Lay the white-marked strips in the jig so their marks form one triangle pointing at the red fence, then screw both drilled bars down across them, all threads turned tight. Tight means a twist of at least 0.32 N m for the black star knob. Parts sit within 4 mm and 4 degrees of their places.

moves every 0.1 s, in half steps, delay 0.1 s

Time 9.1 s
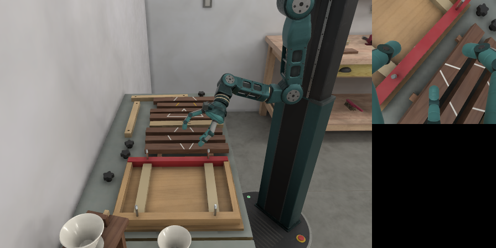C532 R511656483437574477473507596092t500440653i545526653m456525653e608623512

R482518601510514500500t500508500i496498500m503498500
R482516601508514498500t500509500
R482516603508516494500t500504500i493496499m507496499
R482516603508516490500t500515497i478487494m521488494
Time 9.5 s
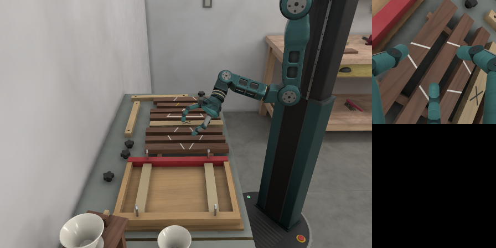C532 R507660508434575489485500599075t500453653i539522653m461522653e603624510

R482516603509514484500t500501500i499499500m501499500
R482516603507512480500t500500501i506504501m493504501
R480516603503512474500t500496501
R480516601501512470500
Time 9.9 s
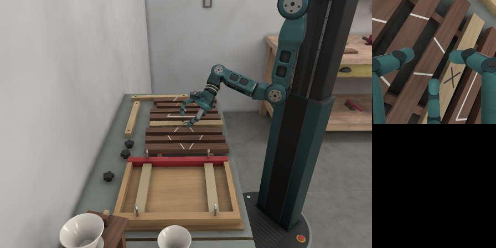C532 R503663527441581498493497600062t500457652i532519652m468519652e593624514

R480516601500510464500m498501500
R482516595496508458500
R487514578494506462500
R492512556493504470500
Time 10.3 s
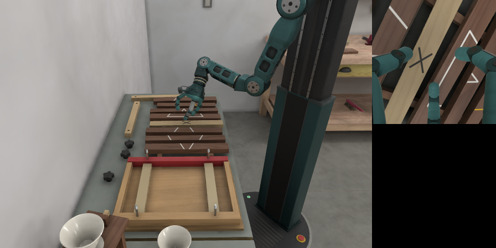C532 R500667551467595500500500600071t500457652i538522652m462522652e570618532

R497506526497502482500
R500500508
hold
hold
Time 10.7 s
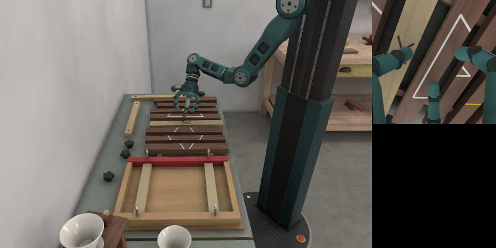C532 R499669557478598498502503600071t500457652i538522652m462522652e565615536

R499510512496498490500
R499520526493498482500
R499528530493498480500
R499534522495498484500
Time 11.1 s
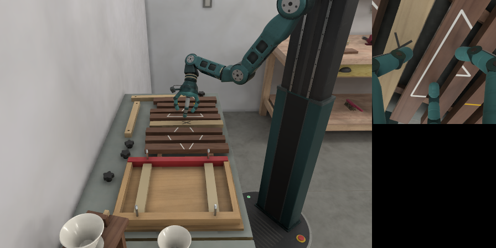C532 R500671559485599495501505600071t500456652i538522652m462522652e561612540

R502532510
R502524502500500498500
R502514498
hold
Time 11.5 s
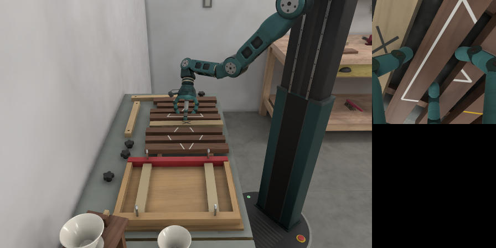C532 R500678562492599493500507600071t500456652i538522652m462522652e556607544

hold
hold
Rt500505500i496497500m505497500
Rt500511500i491495500m509495500
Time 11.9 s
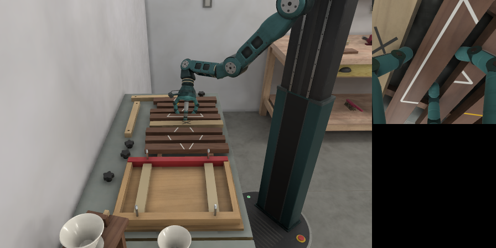C532 R500678562492599493500507600071t500456652i538522652m462522652e555606544

Rt500512500i490494500m510494500
Rt500502499i497498499m503498499
Rt500508497i490494496m511494496
Rt500514495i482490493m518490493
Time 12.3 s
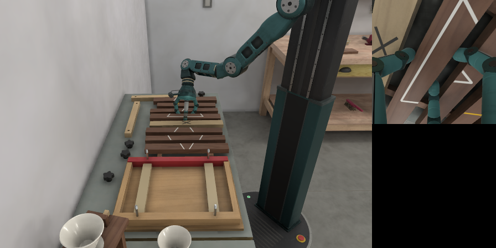C532 R500678562492599493501507600063t500460653i534520653m466520653e555606544

Rt500516495i483490494m518490494
Rt500518495i482490494m518489494
hold
hold
R498476498
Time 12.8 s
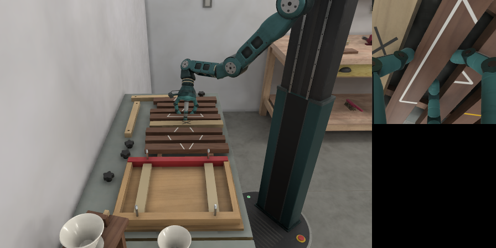C532 R500678562492599493500507600056t500460652i530517651m470517651e555607544

R493454488500504498500
R484450453500510498500
R478456417500512498500
R483466393500508498500
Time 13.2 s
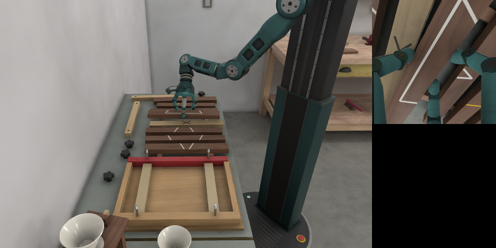C532 R498670555493600493505507600056t500460652i530517651m471517651e557609541

R489474383
R497478380498500502500
R499478384
R499480384498498502500
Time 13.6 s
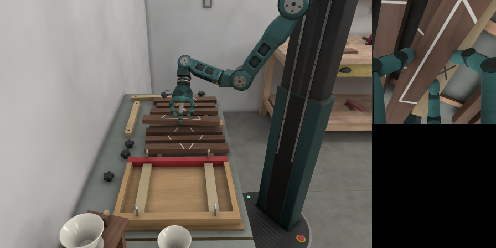C532 R495664530493600494508507599056t500460653i529517651m471517651e561615528

R499480382
R499478382498498502500
R499480382498496502500
R499480382
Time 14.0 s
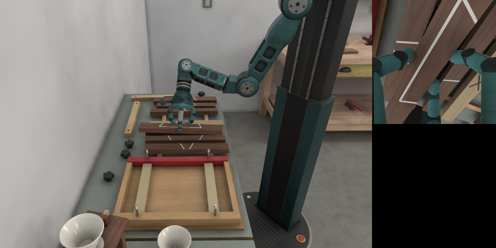C532 R495659502492599493505507600056t500460653i529517651m471517651e565618516

R499480384498498500500
R499484384498498502500
R499488382498496502500
R499496380
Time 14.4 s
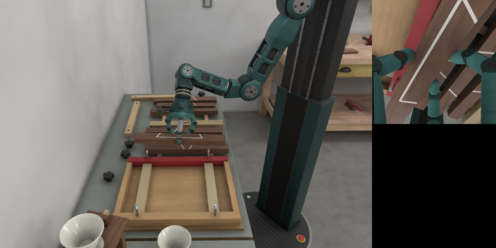C532 R495657480492599493504507600056t500460653i529517651m471517651e564618510

R497502382500498502500
R499510382500498502500
R499516384500496502500
R499522384498496500500
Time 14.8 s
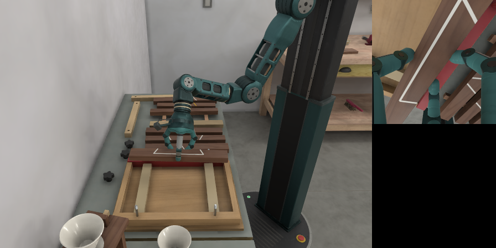C532 R495658454491599493502507600056t500460653i529517651m471517651e561615500

R497522384
R497524386500498500500
R499524394
R498520416
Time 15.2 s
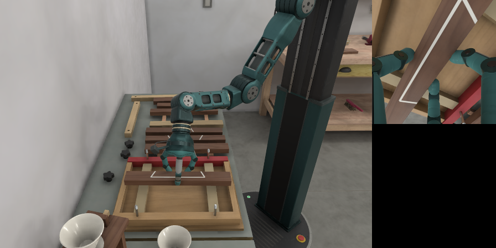C532 R494663429492599494500506600056t500460653i529517651m471517651e555609487

R498514442498498502500
R499508472
hold
hold
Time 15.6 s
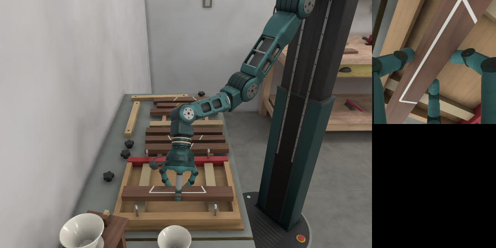C532 R494666418492599493499507600056t500460653i529517651m471517651e552603479

hold
hold
hold
R497504486
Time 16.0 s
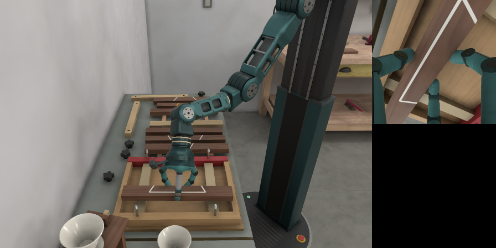C532 R494666418491599493499507600056t500460653i529517651m471517651e552603479

R495510472
R495520466500498498500
R497528472
R499528484
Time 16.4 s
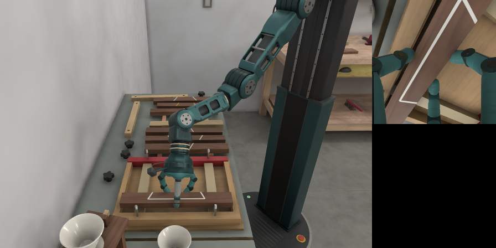C532 R493670413492599493498507600056t500460653i529517651m471517651e548598475

R500522496
R500510500
R500502502
hold
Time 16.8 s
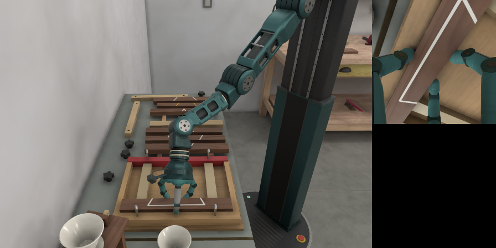C532 R493673411492599493498507600056t500460653i529517651m471517651e545593471

hold
R500502500
Rt500513497i490494497m510494497
Rt500504499i501500500m499501500
Rt500497500i508505501m492505501
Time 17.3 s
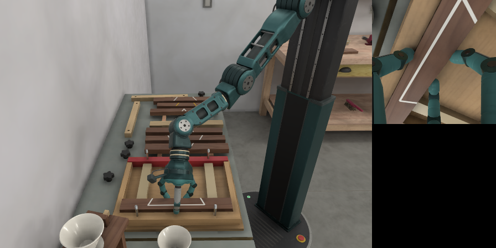C532 R493674411492599492498507600057t500459652i530517651m470517651e545593472

Rt500496500i509505501m491505501
Ri509505501m491505501
Rt500497500i505503500m495503500
Ri501501500m499501500
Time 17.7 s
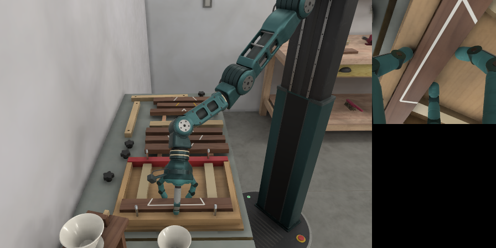C532 R493674411492599493498507600073t500456652i539523652m461523652e545593471

hold
Ri499499500
R500500500
R500494500
R500484500
R500476500t500501500
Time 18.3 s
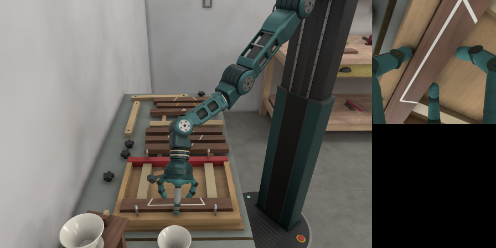C532 R493673411492599493498507600074t500455652i539522652m461523652e546594472

R500476500
R500484500
hold
hold
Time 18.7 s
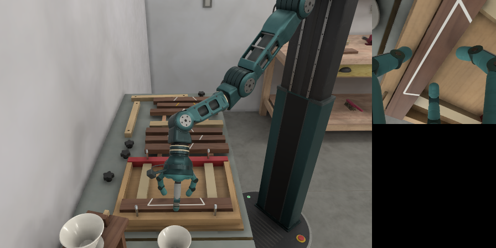C532 R493669411492599493498507600073t500455652i539522652m461523652e547596473

hold
R501500512493490512500t500505500i496498500m504498500
R503498528487476525500
R508498550482460541500t500505500i496498500m504498500
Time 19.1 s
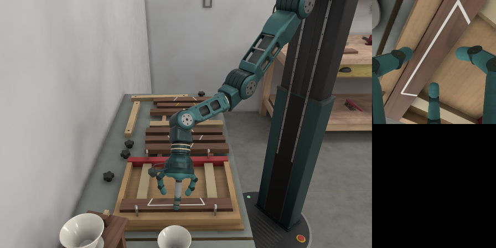C532 R493669414484598488489511599067t500459652i536521652m463521652e552603478

R509496564482448553500t500502500
R511496577491438560500t500507499i491495498m509495498
R508494584503432564500t500502500i498499500m502499500
R506496590517432563500t500499500
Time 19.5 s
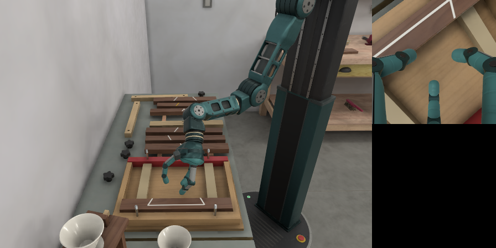C532 R494667427458586470450507587056t500464652i531518651m469518652e564615492

R506496592532432559500
R506494592544434554500
R506494594552436550500
R506494596560438545500
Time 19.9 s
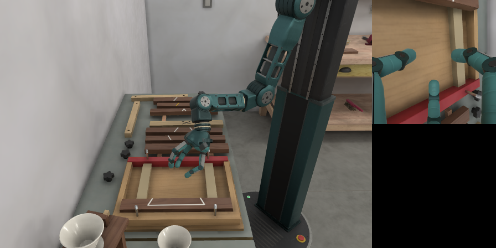C532 R495665446441572463422462549060t500462652i533519652m467519652e575621502

R506494598564440539500
R504494596569440533500
R504498596573440527500
R504504596573440519500
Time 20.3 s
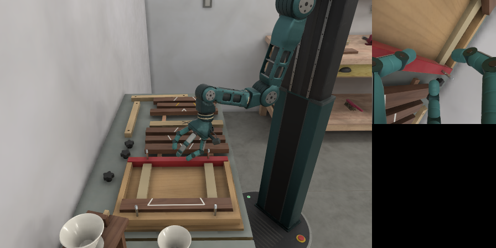C532 R497664469438572469431431478060t500462652i533519652m467519652e581623506

R506508594574438509500
R506510592572436499500
R502510590569434489500
R500510582561436475500
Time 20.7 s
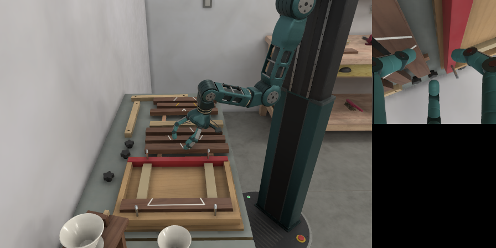C532 R499666487447582479454451426060t500462652i533519652m467519652e582623507

R499510570551442466500
R498508552536456465500
R499506534523470473500
R499504518513484485500
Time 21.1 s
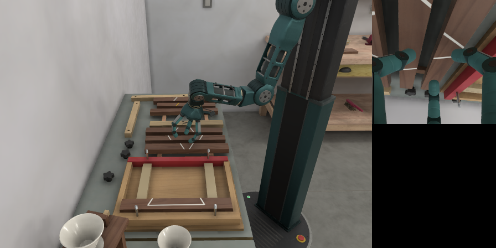C532 R499669501475597493483488402060t500461652i533519652m467519652e574621506

hold
hold
hold
R500504506502494492500
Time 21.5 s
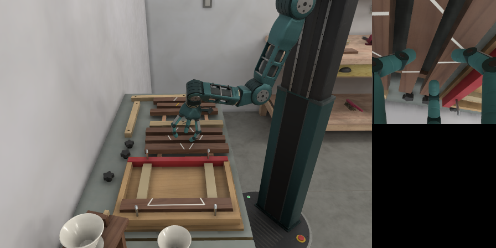C532 R500669502478597494485490402060t500461652i533519652m467519652e573620506

R499508512505488484500
R497512518507484478500
R497518520509482476500
R497524516509482480500
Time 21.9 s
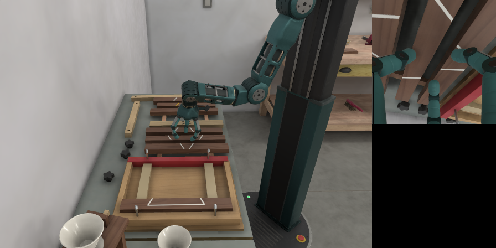C532 R500671505490599496493496400060t500461652i533519652m467519652e569619505

R499530512507488486500
R502530506502494492500
R502524502
R500512500
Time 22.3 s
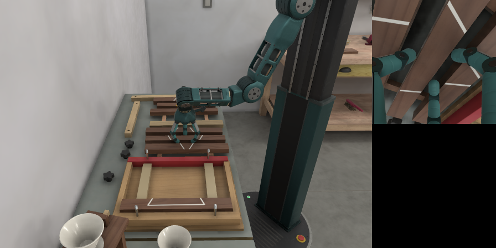C532 R500677507500600499501499400060t500461652i533519652m467519652e564617505

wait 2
Rt500502500i498499500m502499500
Rt500508500i493496500m507496500
Rt500511500i490494500m510494500
Rt500505500i497498500m504498500
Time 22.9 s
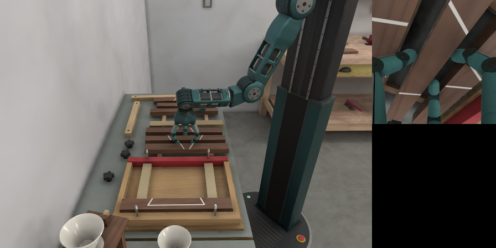C532 R500678507500600499501499400055t500464652i531518652m469518652e564617505

Rt500504498i494497497m506496497
Rt500510496i487492494m513492494
Rt500515494i482490492m518489492
Ri485491493m516491493
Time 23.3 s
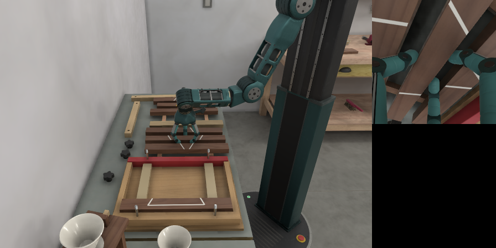C532 R500678507500600499501499400047t500465652i526515651m474515651e564617505

Rt500518494i485491494m516491494
Rm514491494
Ri486491495m514491495
R500496500i487491495m514491495
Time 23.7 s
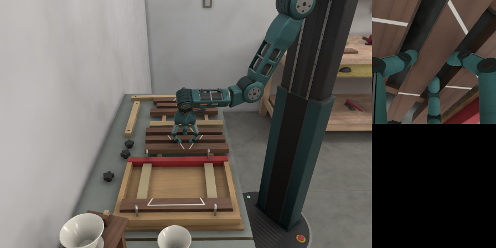C532 R500678507500600499500499400045t500465652i525514651m475514651e564617505

R498478498i487491494m513490494
R492458494498504500500i487490494m513490494
R465450478490514498500i487490494m513490494
R436450461482524493500i487490494m513490494
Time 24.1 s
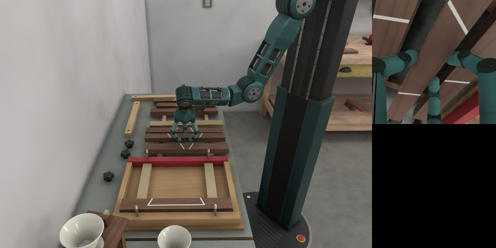C532 R499674507500600499499499400045t500465652i525514651m475514651e564617505

R416458448478534491500i488489494m513489494
R410464440476542491500i488489494m513489494
R419464434476548495500i488489494m512489494
R429458431478554499500i488489494m512488494
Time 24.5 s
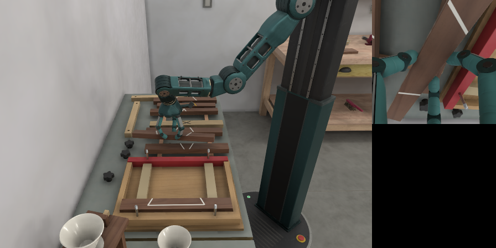C532 R481664494503598481471483406045t500465652i525514651m475514651e537599501

R443460428482560503500i488488494m512488494
R455466426484562509500i489488494m512488494
R467478427487564511500i489488495m512488494
R475484429492564510500i489487495m511487494
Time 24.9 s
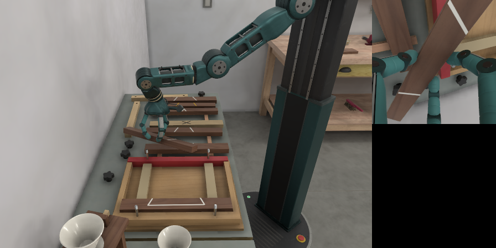C532 R470657480490595471439471426045t500465652i524514651m475514651e529588498

R485486431494564504500i489487495m511487494
R493486436494566500500i489487494m511487494
R504486442494566494500i490487494m511487494
R514486447494564490500i490487494m511487494
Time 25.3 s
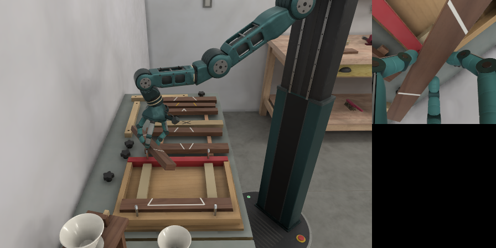C532 R466654463472593476411466470045t500465652i524514651m475514651e529586491

R522488451497564484500i490487494m510487494
R528492455497564480500i490487494m510487494
R532492459497562478500i491487495m510487495
R534494459499562478500i491487495m509487495
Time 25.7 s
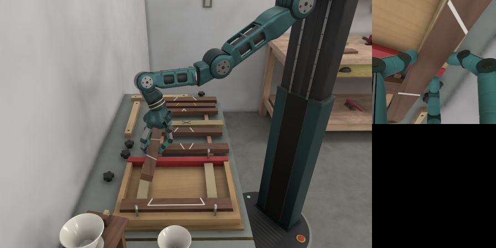C532 R471652453475596487404477515044t500465652i524514651m476514651e530585486

R534496459501562478500i491487495m509487495
R536500459503562478500i491487495m509487495
R534506459503562480500i491487495m509486495
R534514459501562482500i492486495m509486495
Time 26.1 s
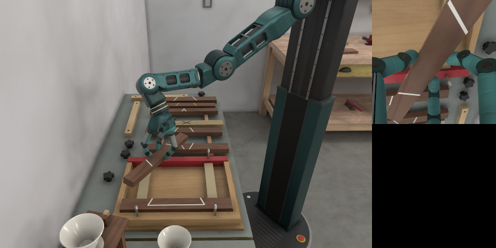C532 R478651446486599496415490552045t500465652i524514651m475514651e531585484

R532524459499564486500i492486495m508486495
R534532459498564490500i492486495m508486495
R534538461498564494500i492486495m508486495
R532540465498560496500i492486495m508486495
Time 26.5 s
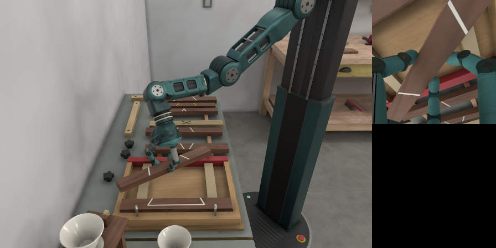C532 R485656437496600500448498585045t500465652i524514651m475514651e536591482

R525534473498548496500i493486495m508486495
R517524481500534498500i493486495m507486495
R508514490500518498500i493486495m507486495
Ri493486495m507486495
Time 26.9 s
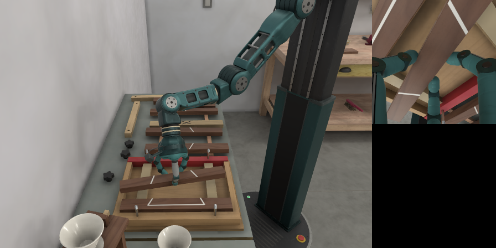C532 R491664430499600501483499599045t500465652i525514651m475514651e544598481

Ri484491493m516491493
hold
hold
hold
R508508494500510502500
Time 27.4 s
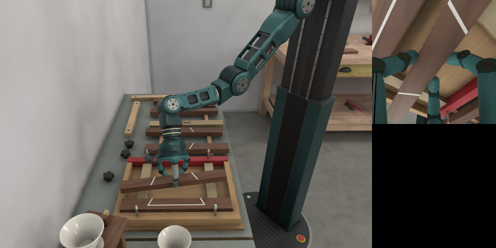C532 R491664430500600501484499599044t500465652i524514651m476514651e544598481

R514518489502520502500
R514530489502522502500
R509534488502516502500
R506534494502508500500
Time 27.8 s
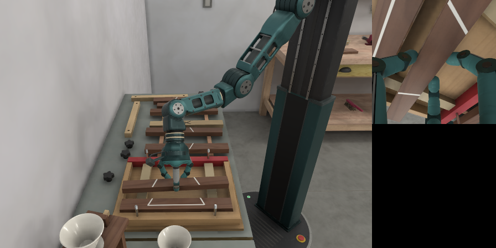C532 R493668428499600502495498600044t500465652i524514651m476514651e547601481

R500524498
hold
R500502502
hold
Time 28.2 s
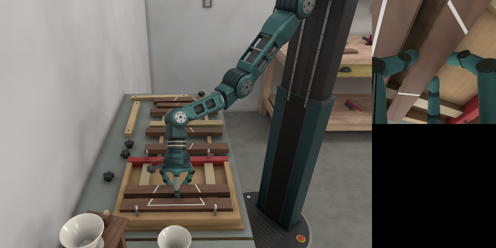C532 R493673428499600503499497600044t500465652i524514651m476514651e547600479

hold
R500500500t500513496i488493495m512493495
Rt500505499i496498499m504498499
R500500500t500499500i501500500m499500500
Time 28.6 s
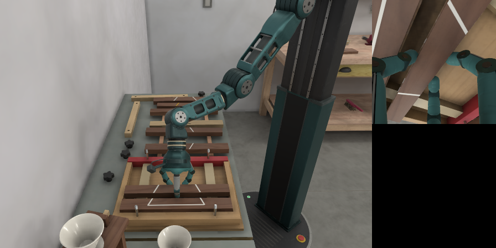C532 R493673428499600502499497600044t500465652i524514651m476514651e547600480

Rt500499500i501501500m499501500
Rt500499500i502501500m498501500
Rt500499500i502501500m498501500
Rt500496500i506503500m494503500
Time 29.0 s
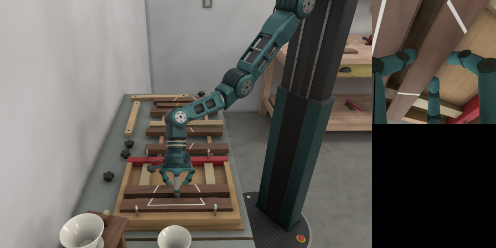C532 R493673428499600502499498600049t500462653i526515652m474515651e547600480

Ri508505500m492505500
Rt500498500i506503501m494503501
Rt500501500
Rt500502500
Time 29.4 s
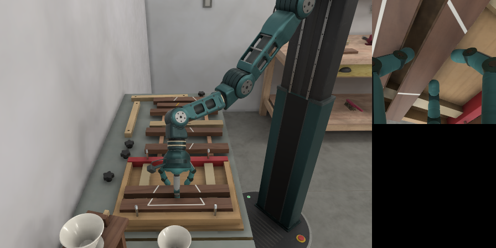C532 R493674428499600502499497600062t500459653i533519652m467519652e547600480

hold
R500500500498500500500
R500498502488500499500
R500498504478500499500
R500498506474500499500
